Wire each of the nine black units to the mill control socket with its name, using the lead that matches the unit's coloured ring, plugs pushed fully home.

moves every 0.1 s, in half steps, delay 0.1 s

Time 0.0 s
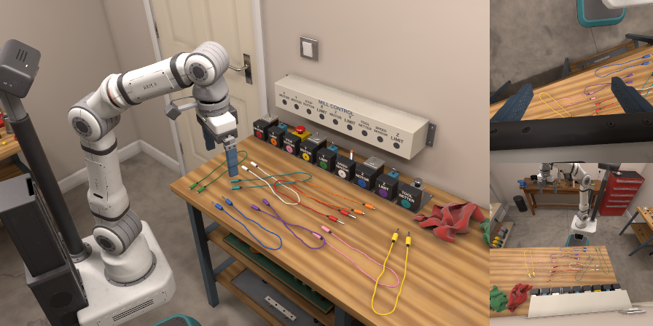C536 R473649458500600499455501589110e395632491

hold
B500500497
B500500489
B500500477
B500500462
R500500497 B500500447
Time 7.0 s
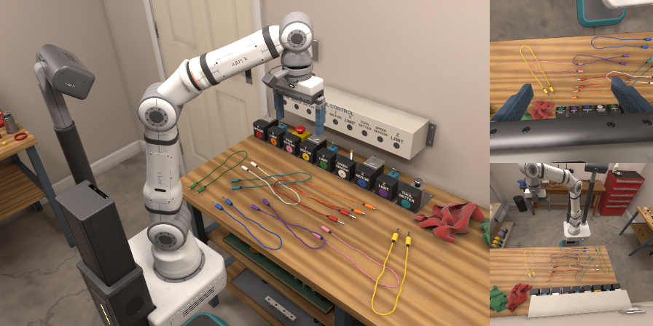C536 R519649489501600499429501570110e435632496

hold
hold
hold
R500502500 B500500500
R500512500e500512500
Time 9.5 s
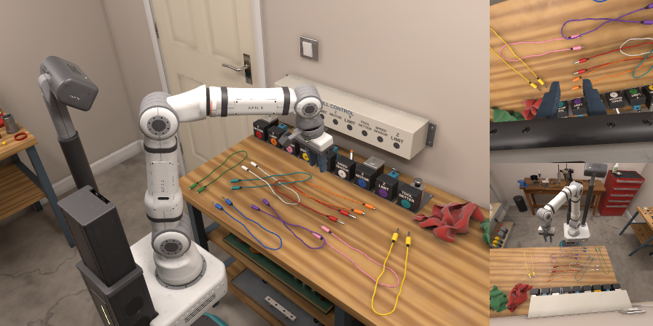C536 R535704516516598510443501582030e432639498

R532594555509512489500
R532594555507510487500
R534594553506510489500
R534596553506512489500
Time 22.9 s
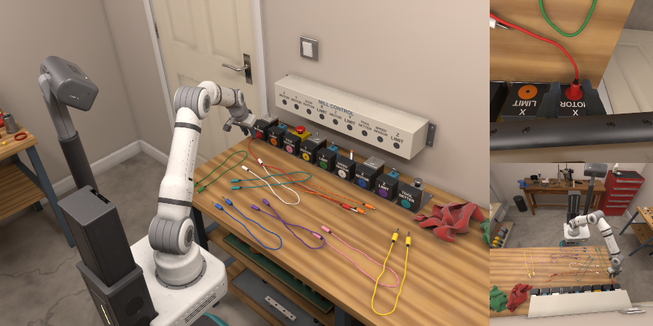C536 R481762659520592532416500554030e443665561

R489490442499440501500
R489494442500440500500
R488498440500440500500
R488504440500438500500
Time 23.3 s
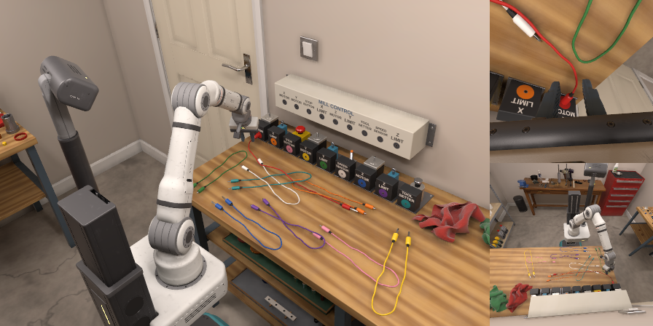C536 R479760646505593538401500514030e444657551

R488508440500438500500
R489514439500440500500
R488518437500440500500
R490518440500442500500
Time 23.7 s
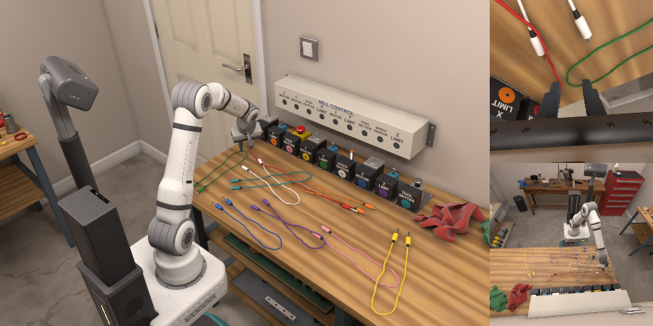C536 R476762633489593536404500470030e447654544

R490516446499448499500
R493512457499460499500
R495510472500474500500
R498504486500486500500
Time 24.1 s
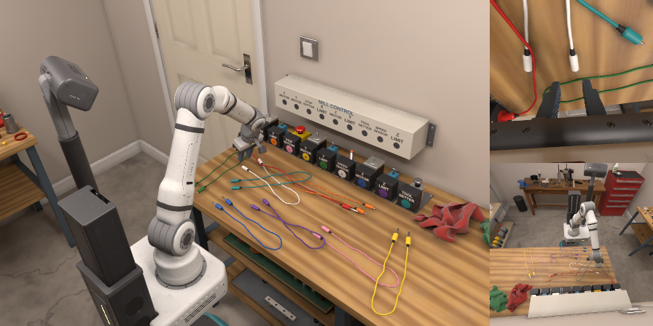C536 R474766622477593529422500438030e449653542

R499502496
hold
hold
hold
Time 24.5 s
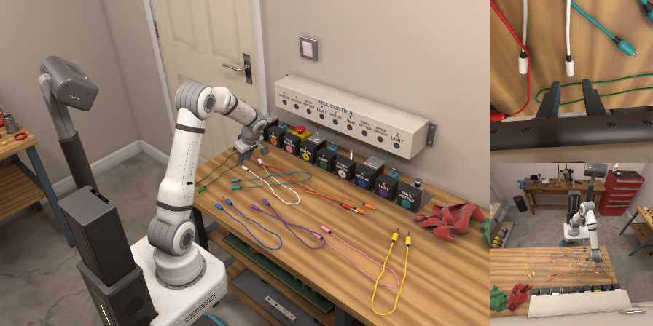C536 R474766620475593528426500433030e449653542

hold
R501514499500502500500
R503528497500504500500
R503536497
R501534499500502500500
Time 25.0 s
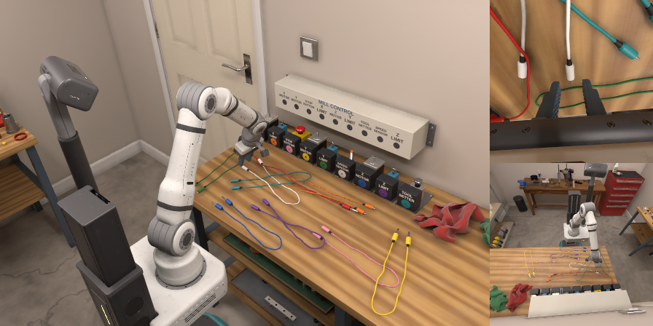C536 R474769620476593528425500434030e450654543

R500530500
R500524500
R500512500
R500504500
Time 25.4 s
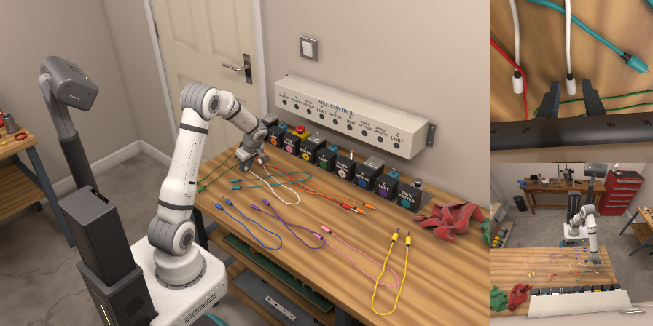C536 R474776620476593528424500435030e452657546

hold
R500500500500500500470
hold
hold
hold
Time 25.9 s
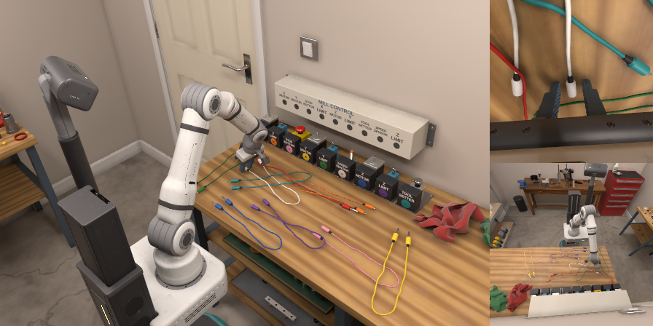C536 R474777620476593528424500435026e453657546

hold
hold
hold
hold
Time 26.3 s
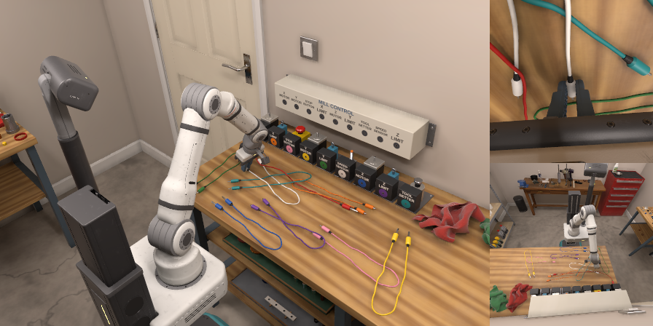C536 R474777620476593528424500435011e453657546

hold
hold
R497476491
R496456482500498500500
